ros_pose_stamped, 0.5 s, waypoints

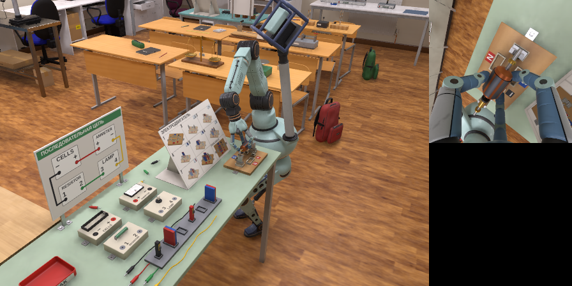R 265 366 94, -23 26 -94, 57 -75 -34, 41, tips 0 -29 145, 24 14 145, -25 13 145. Base. Camera 1026 1785 1054, -34 -79 -51, -92 39 1
pose: {position: {x: 0.2648, y: 0.3664, z: 0.0943}, orientation: {x: -0.932, y: -0.316, z: 0.069, w: 0.161}}
gripper: {position: 0.0408}
thumb: {thumb_x: 0.0000, thumb_y: -0.0292, thumb_z: 0.1453}
index: {index_x: 0.0241, index_y: 0.0136, index_z: 0.1451}
middle: {middle_x: -0.0251, middle_y: 0.0133, middle_z: 0.1451}
base: {forward: 0.0000, left: 0.0000, turn_left: 0.000}

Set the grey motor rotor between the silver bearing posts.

pose: {position: {x: 0.2646, y: 0.3687, z: 0.0835}, orientation: {x: -0.932, y: -0.316, z: 0.069, w: 0.162}}
gripper: {position: 0.0259}
thumb: {thumb_x: 0.0000, thumb_y: -0.0048, thumb_z: 0.1335}
index: {index_x: -0.0008, index_y: -0.0051, index_z: 0.1294}
middle: {middle_x: 0.0002, middle_y: -0.0061, middle_z: 0.1291}
base: {forward: -0.0001, left: 0.0000, turn_left: 0.000}
